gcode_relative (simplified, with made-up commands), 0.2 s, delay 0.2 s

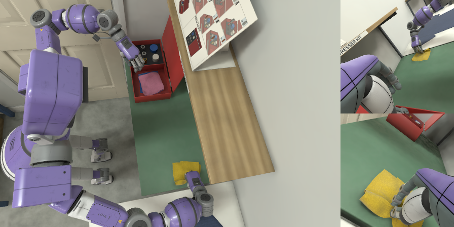R 579 -222 17, 0 3 -100, -2 100 3, 0, tips 16 45 123, 23 56 125, 2 48 124, -13 47 122. L 359 309 272, 15 -19 -97, -61 75 -24, 35, tips 15 -22 124, 21 -72 126, 4 -72 126, -13 -73 121. Base. Camera 364 -247 1113, 15 34 -93, 98 -15 11

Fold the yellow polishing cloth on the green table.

T1 G91 G1 X-1.4 Y3.3 Z10.3
T2 G91 G1 X0.0 Y0.0 Z0.0 A0.0 B0.0 C0.0 S35.2
